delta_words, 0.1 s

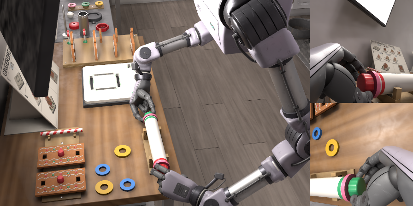R -22 1011 1238, 51 34 -79, -65 75 -10, 31, tips 15 24 124, 23 70 125, 5 69 126, -12 42 56, -28 40 51. L 28 1012 958, -42 43 80, 81 58 12, 31, tips 16 -24 124, 23 -71 125, 5 -70 125, -12 -42 56, -28 -40 51. Base. Camera 1926, 0 61 79, 100 0 0

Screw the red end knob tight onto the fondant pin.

R down 1 tipaway 2 tipright 14 close 15t501513497i499493499m500493498r500499501l500500500 L right 1 near 1 tipnear 2 tipleft 14 close 15t500488497i499508498m500506498r500500500l500500500 B500500500
